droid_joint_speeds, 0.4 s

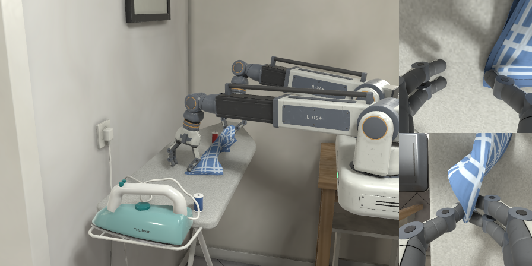R joints 19 96 84 20 -98 -21, 541 -256 990, 7 33 -94, 99 6 9, 0, tips 0 -7 143, 12 10 146, -12 9 146. L joints -21 87 193 -4 -74 13, 682 -55 905, 24 -3 -97, -96 13 -24, 45, tips 0 31 145, 12 -30 146, -12 -30 146. Torso joints 659. Camera 209 1355 1451, 27 -92 -28, -96 -28 0

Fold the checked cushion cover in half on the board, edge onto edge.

[-0.02, -0.01, 0.019, 0.03, 0.29, 0.01, 1.00, 0.000, 0.000, 0.000, 0.000, 0.000, 0.000, 0.000, 0.000, 0.000, 0.00, 0.00, 0.000, 0.00, 0.00, 0.00, 0.62, 0.000, 0.000, 0.000, 0.000, 0.000, 0.000, 0.000, 0.000, 0.000, 0.000]
